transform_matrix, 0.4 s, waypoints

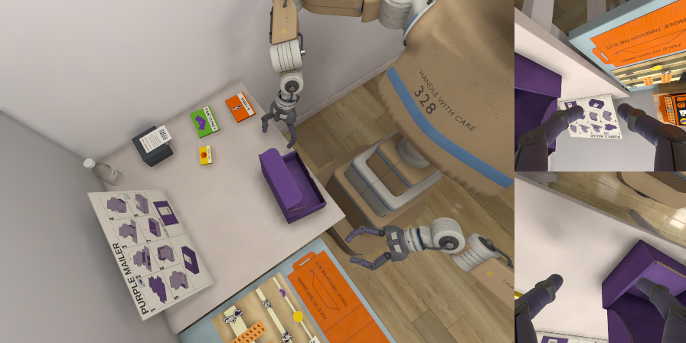R 380 -298 100, 31 14 -94, -35 94 3, 88, tips 0 -53 146, 0 52 147. L 408 133 121, 76 -37 -54, 44 90 1, 40, tips 0 29 146, 0 -28 147. Base. Camera 619 66 971, -12 -32 -94, -84 54 -7
right matrix: -0.887 -0.345 0.306 0.380 -0.315 0.938 0.143 -0.298 -0.336 0.030 -0.941 0.100; gripper: 0.088; thumb: 0.000 -0.053 0.146; index: 0.000 0.052 0.147
left matrix: -0.481 0.444 0.756 0.408 0.252 0.896 -0.366 0.133 -0.840 0.014 -0.543 0.121; gripper: 0.040; thumb: 0.000 0.029 0.146; index: 0.000 -0.028 0.147
base: 0.000 0.000 0.000

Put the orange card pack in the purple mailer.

right matrix: -0.927 -0.237 0.291 0.379 -0.218 0.971 0.097 -0.360 -0.305 0.027 -0.952 0.094; gripper: 0.101; thumb: 0.000 -0.060 0.146; index: 0.000 0.060 0.147
left matrix: -0.481 0.444 0.756 0.408 0.251 0.896 -0.366 0.133 -0.840 0.013 -0.543 0.121; gripper: 0.039; index: 0.000 -0.027 0.147
base: 0.000 0.000 0.001
